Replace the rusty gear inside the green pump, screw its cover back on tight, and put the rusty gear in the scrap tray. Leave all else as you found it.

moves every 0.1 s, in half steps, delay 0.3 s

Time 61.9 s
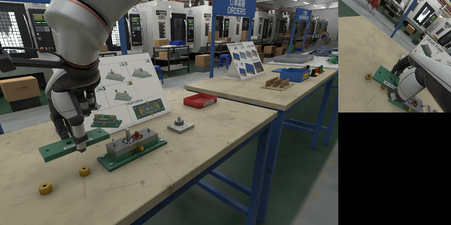C521 R435559357500600501432499573052t521531677i534604678m509604678r486560580l469559573e553456306

R498540495
R503528499
R504514502
R504504500
R503498499
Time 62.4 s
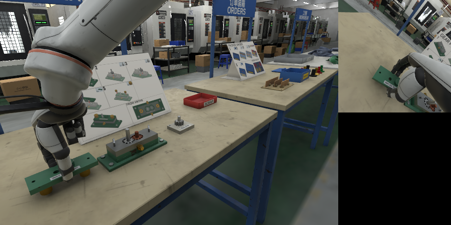C521 R429574351499600501432499573052t521531677i534604678m509604678r486560580l469559573e544463306

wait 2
R503500499t501512498i499493499m500494499
Rt500499500i500499500m500499500
Ri500501500m500501500
Rt500499500i500502500m500502500
Rt500499500i500502500m500502500
Rt500498500i500503500m500503500
Rt500492500i500506500m500506500r500499502l501498503
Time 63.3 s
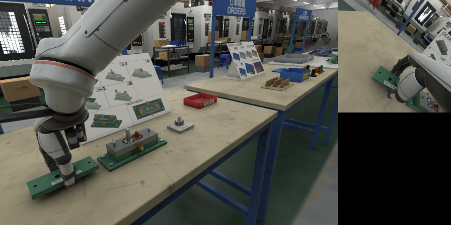C521 R429576351499600501432498573056t521528677i534605678m509605678r486560580l469559573e544463306

Rt500494500i500505500m500505500r500497509l501496505
Ri500503500m500502500l501497508
Rr500499505l500499505
Rr500500503l500500503
Rr500500503l500500502
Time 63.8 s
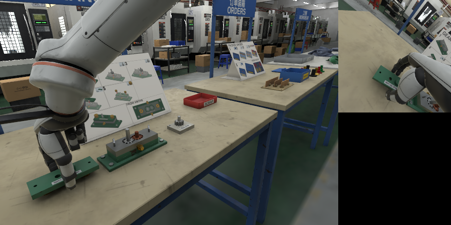C521 R429577351499600501432498573068t521522677i534611678m509612678r486558585l470556576e544463306

Rl501500502
Rr500500503l501500502
Rr500500503l501500503
R502494501
R502490501
R504476502500502500500
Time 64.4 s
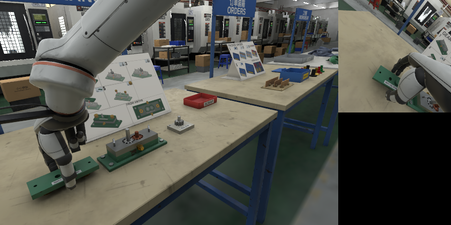C521 R429577351499600501432498573069t521522677i534612678m509611678r486557592l470556582e544463306

R509460504
R517442510500504500500t500506500i500494500m500494500
R527428522502508501500t500511500i500488500m500488500
R541428535502514501500t500512500i500487500m500487500
R558438547502518501500t500511500i500487500m500487500
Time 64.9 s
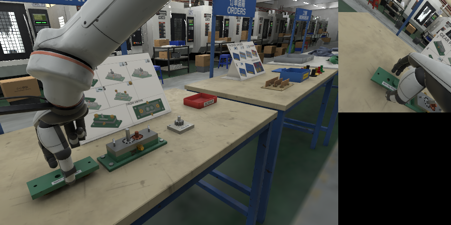C521 R429572352499600501433498574069t521522677i534612678m509611678r486557594l470556585e545462306

R572458558502522501500t500510500i500488500m500489500
R583476568504526502500t500510500i500493500m500494500
R588492572504528500500t500500499i500498499m500498499
R587500574504528500500t501506498i499495498m500495498r500500498l500500499
R584506570504528500500t500501500i500498500m500498500r500499500l500500501
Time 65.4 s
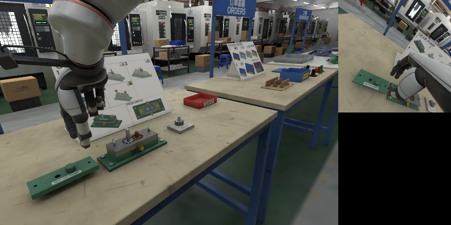C521 R442556363497600503444496583036t521536677i534594679m509594678r486557594l470556585e557453306

R575510562504524500500t500504500i500498500m500499500r500500499l500500499
R554512545504518497500t501511498i499496499m499496499r500500497l500501497
R536514528504510497500t500500501i500501500m500501500r500500501l501500500
R520512514503506499500t500503500i500499500m500498500r500500501l501500501
R509508504t499495501i501503501m500503501
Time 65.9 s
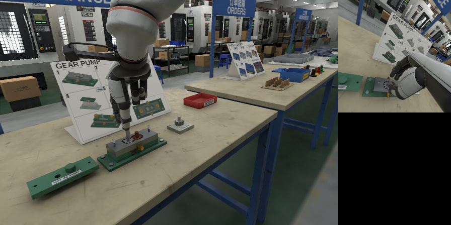C521 R464556382496600507466492594025t522543676i534588678m509589678r486557593l470555585e566449308

Rl500500501
hold
hold
hold
hold
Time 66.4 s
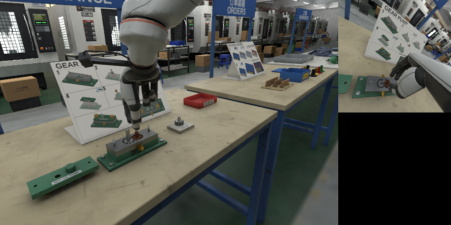C521 R469559386497600508472491595022t522545676i534588678m509589678r486557593l470556584e566449309

hold
R504504502t500503500i500497500m500496500
R502512505t500502500i500499500m500499500l500500499
R501522507t500500501i500499500m500499500l501500500
R501528507500500500500t500499500i500499500m500499500
R502530505t500504499i499497499m500497499r500500499l500500499
R503528504t500504500i500496500m500496500r500500501l499500500
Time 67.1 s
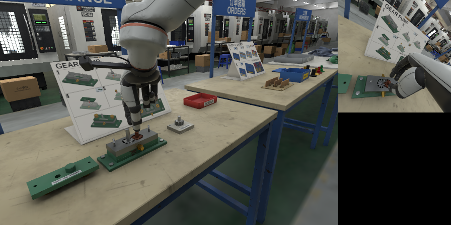C521 R469561387498600508471491595020t522546676i534587678m509587678r486557593l470556584e565450310

R504516502i500496500m500496500l500500501
R503506499t500502501m500496501r500500501l500500501
R503500499t500504500i500496500m500496500l501500500
Rt500504500i500496500m500495500
Rt500505500i500496500m500495500
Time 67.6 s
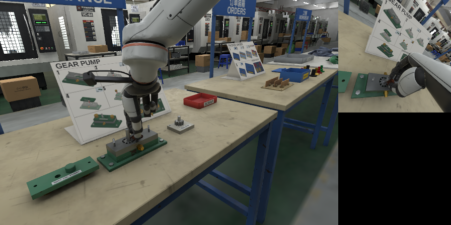C521 R469568388498600508471491595013t522549676i534583678m509583678r486557594l470555585e562452312

Rt500504500i500495500m500495500
Rt499500500i500495500m500495500
Rt500499500i500495500m500500499
Rt500505498i499500499m500498498r500500499
Rt501511497i499499499m500497498r500500496l500501497
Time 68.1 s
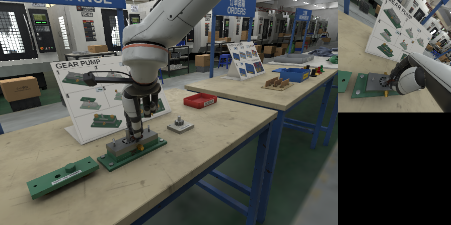C521 R469568388498600508471491595003t522553677i534578678m509577678r486557594l470555585e562452312

Rt501512497l501500496
Rt501508498i499497499r500500496l501501496
Rt500507498r500500496l501501496
Ri499496498r500500496
R502494501r500500496l500501497
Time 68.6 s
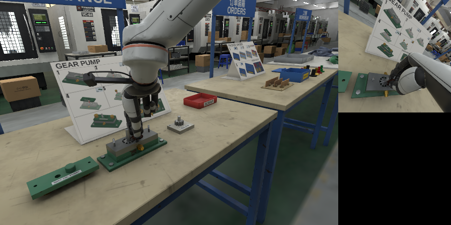C521 R469568388498600508471491595000t522555676i534577678m509576678r486557591l470556582e562452312

R503488499r500501496l500501497
R503480499t500508497m500496498r500501496l500501497
R503474499r499501496l500501497
R503468499i499496499r499501497l500501497
R503460499r499501497
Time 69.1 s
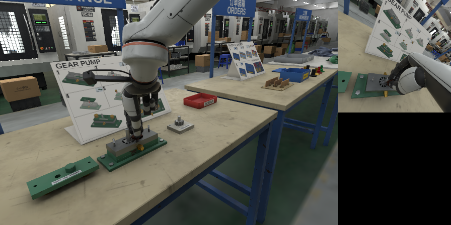C521 R469567388498600508471491595000t522555676i534577678m509576678r486557585l470558576e562452312

R503456499t500509497i499495498m500495498r500502498l500501498
R502456501t500510497
R502460501r500502499
R503470499r499502499
R503482499
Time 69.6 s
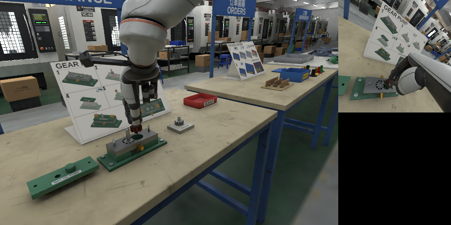C521 R469557388497600508471491595000t522555676i534577678m509576678r486559580l469559573e566449310

hold
hold
hold
R510494507
R520494518
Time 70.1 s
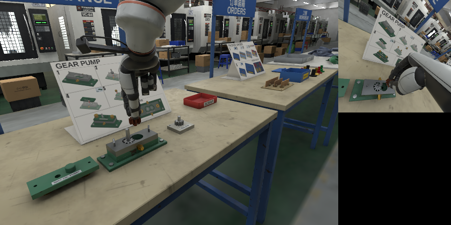C521 R469552388498600508471491595000t522556676i534577677m509576678r485561579l469560572e568448309

R539494538
R557496558
R573496576
R583496587500498500500
R587496592
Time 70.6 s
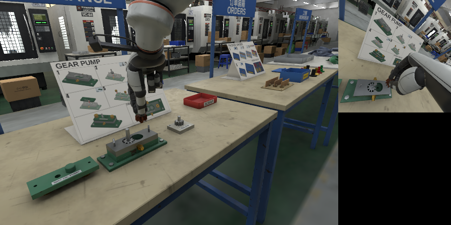C521 R474552394498600508471491595000t522556676i534577677m509576678r485561579l469560572e570448310

R587496592
R589496593502500501500
R587496592
R589496593502500501500
R589496593
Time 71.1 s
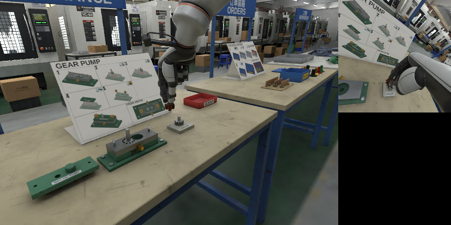C521 R497552418498600507470492595000t522556676i534577677m509575678r485561579l469560572e578446315

R587494592
R587494593
R579498595
R569502598
R548506604503498499500
